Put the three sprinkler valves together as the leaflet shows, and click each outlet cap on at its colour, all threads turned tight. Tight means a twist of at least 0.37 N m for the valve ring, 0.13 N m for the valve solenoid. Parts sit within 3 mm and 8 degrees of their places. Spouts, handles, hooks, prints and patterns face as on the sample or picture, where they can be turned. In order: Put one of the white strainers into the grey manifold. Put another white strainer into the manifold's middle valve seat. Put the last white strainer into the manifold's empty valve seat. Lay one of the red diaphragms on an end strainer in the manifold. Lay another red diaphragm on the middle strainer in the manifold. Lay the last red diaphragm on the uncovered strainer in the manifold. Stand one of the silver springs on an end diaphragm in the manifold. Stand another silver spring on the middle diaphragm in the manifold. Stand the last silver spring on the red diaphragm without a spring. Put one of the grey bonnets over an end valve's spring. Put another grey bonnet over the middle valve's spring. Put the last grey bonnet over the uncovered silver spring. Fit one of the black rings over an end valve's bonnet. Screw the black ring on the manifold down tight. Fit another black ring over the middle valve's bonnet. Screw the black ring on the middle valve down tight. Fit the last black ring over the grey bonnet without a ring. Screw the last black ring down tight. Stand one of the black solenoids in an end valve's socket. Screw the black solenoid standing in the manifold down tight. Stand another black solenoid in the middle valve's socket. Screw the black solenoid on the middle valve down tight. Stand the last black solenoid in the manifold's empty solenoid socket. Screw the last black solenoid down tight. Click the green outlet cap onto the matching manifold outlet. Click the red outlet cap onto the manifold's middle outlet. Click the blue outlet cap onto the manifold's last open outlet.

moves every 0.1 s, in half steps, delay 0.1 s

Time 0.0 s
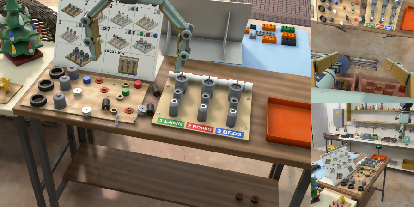C539 R497620429500600500597500477176e416469374

hold
B500497502
B500490507
B500480514
B500470521
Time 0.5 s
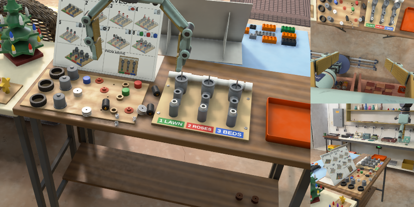C539 R498620430500600500598500478176e417469374

B499460527
B498452533
B496445538
B494440542
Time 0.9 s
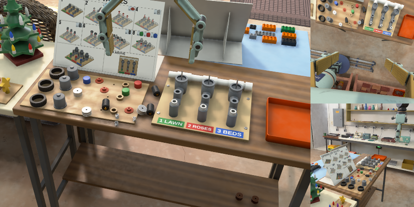C539 R505620437501600500599499486176e428469375

B493435545
B491432547
B488433547
B485434547
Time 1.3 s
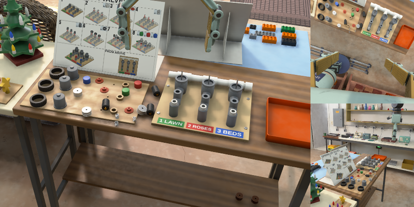C539 R516620447500600499600500499176e447469376

B484437545
B483441542
B483447538
B484455533
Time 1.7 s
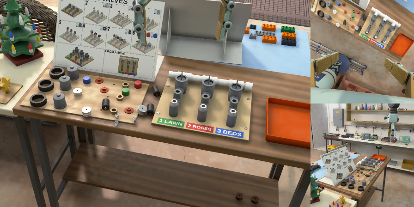C539 R524620454500600499599500512176e465469375

B485463528
B488472522
B492481515
B496491508
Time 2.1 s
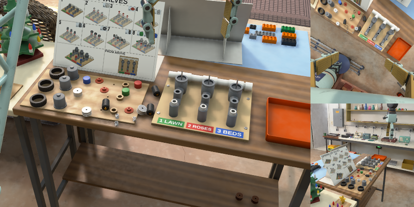C539 R528620458500600500598500520176e476469374

hold
hold
hold
hold
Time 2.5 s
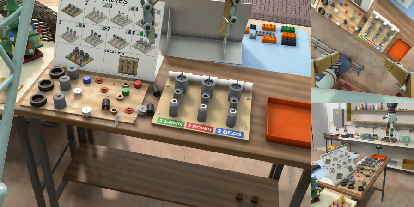C539 R528620458500600500598500520176e478469374

hold
R494506508500504500500
R488512518500508500500
R477524535500518500500
R465532549500528500500
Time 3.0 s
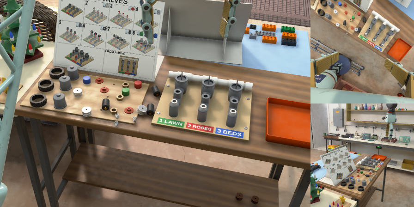C539 R527622460500600500598500518176e478470376

R454542565500538500500
R447550575500546500500
R446552580503550499500
R447550578503552499500
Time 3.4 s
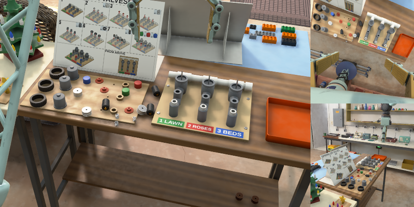C539 R518630472500600499600500491176e477475387

R448548574504548501500
R453546570503542502500
R459538557503534502500
R469530546504526501500
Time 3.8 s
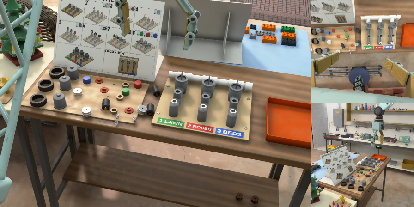C539 R507640488500600498590499457176e474483401

R479520532504516501500
R487512520504508501500
hold
hold
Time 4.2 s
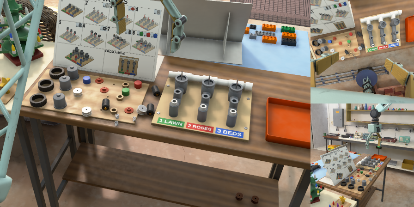C539 R502645495500600499583499445176e472487408

R501498498502500501500
R500500500
R499502502500500500460
R490508501500500500460
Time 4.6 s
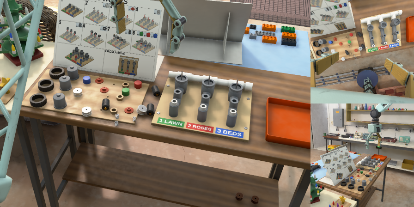C539 R502645495500600500583500445176e473487407

R478520500500500500460
R458538498500500500460
R439556497500500500460
R423570496500500500460
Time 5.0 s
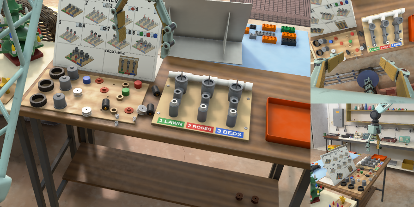C539 R497649495500600500583500444137e471488409

R417576497502500501460
R416576496502500501460
R416576496502498501460
R416576496502498501466
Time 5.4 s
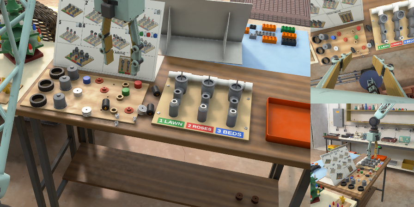C539 R481665495500600500583500444080e464493417

R416576496
R418576496501500503500
R423576496
R437570496
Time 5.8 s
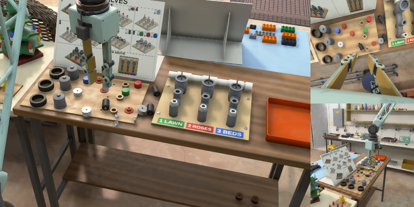C539 R463681494501600500583499445046e454500426

R453560498
R472544498
R488530499
R497514501
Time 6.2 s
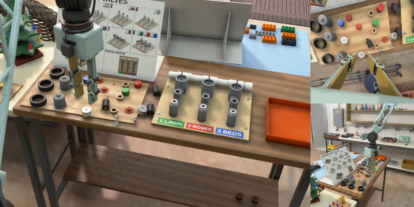C539 R453694493501600500583499445046e448507434

hold
hold
hold
hold
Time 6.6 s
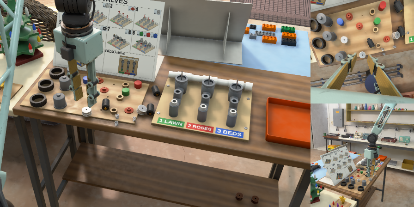C539 R452695493500600500583500445046e449508435

R500506500
R500516500
R501530498
R501538498
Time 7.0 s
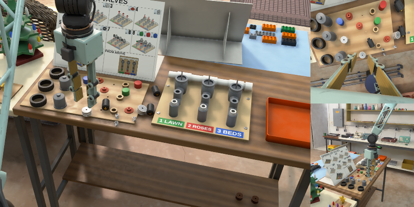C539 R452697493500600500583501445046e449509435

R500536500
R500528500
R500518500
R500514500
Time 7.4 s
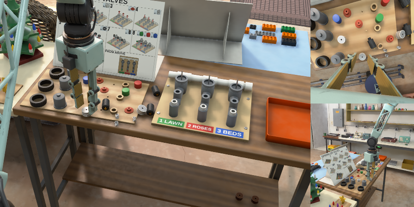C539 R452704493500600500583500445046e449514439

hold
hold
hold
R500500500
